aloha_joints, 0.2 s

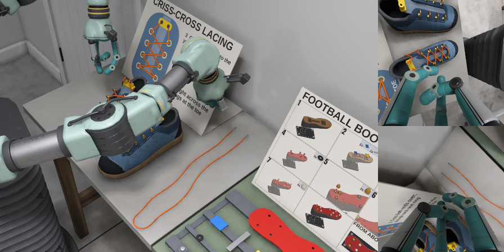R joints 106 27 -100 51 -101 85 -26, 727 -232 156, 38 18 -91, -82 -38 -42, 16, tips 0 24 115, 10 6 146, -10 6 146. L joints 106 22 -86 81 -93 110 -121, 490 24 189, -20 -33 -92, -82 -46 35, 21, tips 0 -28 101, 12 -7 146, -12 -7 147. Torso joints 203. Base. Camera 172 -1026 1000, 36 62 -70, 87 -50 0
[1.846, 0.380, -1.499, 1.415, -1.620, 1.917, -2.107, 0.15, 0.000, -0.028, 0.101, 0.012, -0.007, 0.146, -0.012, -0.007, 0.147, 1.843, 0.473, -1.743, 0.891, -1.769, 1.479, -0.458, 0.11, 0.000, 0.024, 0.115, 0.010, 0.006, 0.146, -0.010, 0.006, 0.146, 0.203, 0.000, 0.000, 0.000]

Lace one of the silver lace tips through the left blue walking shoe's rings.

[1.846, 0.394, -1.495, 1.432, -1.618, 1.915, -2.102, 0.15, 0.000, -0.029, 0.102, 0.012, -0.007, 0.146, -0.013, -0.007, 0.147, 1.850, 0.474, -1.745, 0.910, -1.775, 1.479, -0.442, 0.11, 0.000, 0.024, 0.114, 0.010, 0.006, 0.146, -0.010, 0.006, 0.146, 0.203, 0.019, -0.039, 0.047]
